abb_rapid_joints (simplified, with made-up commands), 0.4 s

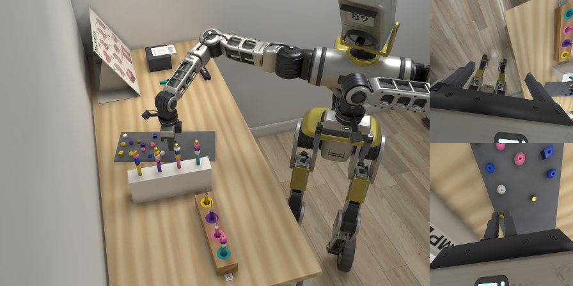R joints 91 108 -110 92 89 -71 -119, 235 -603 64, 0 0 -100, -97 -23 0, 12. L joints 115 7 -89 82 -65 98 -103, 402 -33 340, 0 0 -100, 0 -100 0, 110. Torso joints 471. Base. Camera 1224 -125 1113, -69 -21 -69, -28 96 -2
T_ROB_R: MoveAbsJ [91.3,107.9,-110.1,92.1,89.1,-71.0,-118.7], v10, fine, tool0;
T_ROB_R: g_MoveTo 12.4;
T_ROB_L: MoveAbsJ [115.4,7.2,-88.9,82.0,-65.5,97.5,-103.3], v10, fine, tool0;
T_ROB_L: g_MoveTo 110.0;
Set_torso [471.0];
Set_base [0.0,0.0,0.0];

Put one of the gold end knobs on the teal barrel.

T_ROB_R: MoveAbsJ [93.2,107.9,-91.8,96.9,89.6,-91.2,-123.0], v300, fine, tool0;
T_ROB_R: g_MoveTo 8.3;
T_ROB_L: MoveAbsJ [115.4,7.2,-88.9,81.9,-65.5,97.5,-103.4], v10, fine, tool0;
